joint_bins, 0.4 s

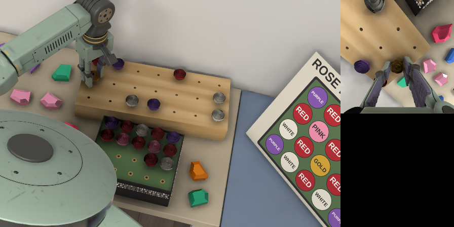R joints -79 100 80 93 80 99 93, 677 284 80, 0 0 -100, -95 31 0, 31. Torso joints 535. Base. Camera -137 -300 1261, 56 23 -79, 54 -83 13

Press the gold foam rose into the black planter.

130 139 118 121 118 138 129 49 128 128 128 128
